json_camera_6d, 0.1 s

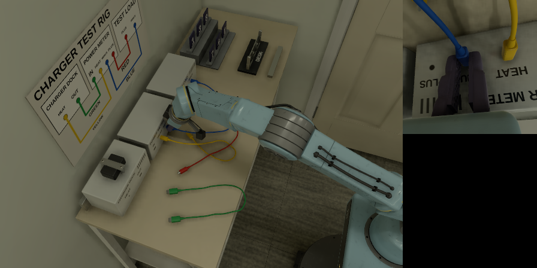R -102 -23 1133, -37 40 84, -35 78 -52, 11. Camera 967, -3 -57 -82
{"arm": {"position": [-0.102, -0.023, 1.133], "rotation": [0.859, 0.490, 0.146, -0.353, 0.775, -0.524], "gripper": 0.011}}

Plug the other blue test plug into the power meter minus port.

{"arm": {"position": [-0.108, -0.024, 1.135], "rotation": [0.856, 0.492, 0.156, -0.351, 0.776, -0.524], "gripper": 0.000}}
